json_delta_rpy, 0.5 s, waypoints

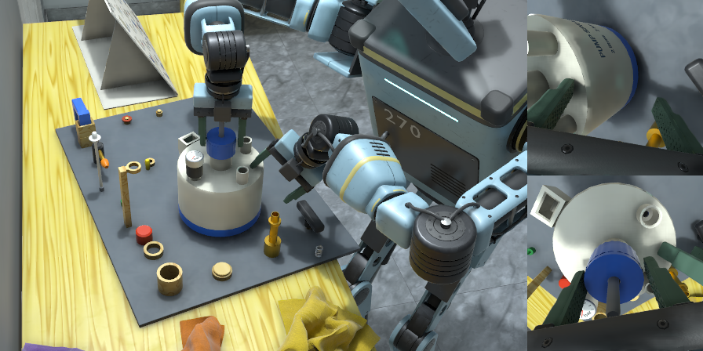R 404 -275 1028, 1 0 -100, -75 67 0, 64. L 344 -181 948, 17 -53 -83, -25 79 -55, 91. Base. Camera 1127 541 1911, -54 -52 -67, -73 68 6

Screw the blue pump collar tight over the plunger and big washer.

{"right": {"position": {"x": 0.7, "y": -0.6, "z": -1.1}, "rotation": {"roll": 0.0, "pitch": 0.0, "yaw": 0.8}, "grip": 0.45}, "left": {"position": {"x": 0.1, "y": 0.0, "z": -7.4}, "rotation": {"roll": 1.6, "pitch": 0.6, "yaw": 0.0}}, "base": {"forward": -0.1, "left": -0.1, "turn_left": 0.0}}
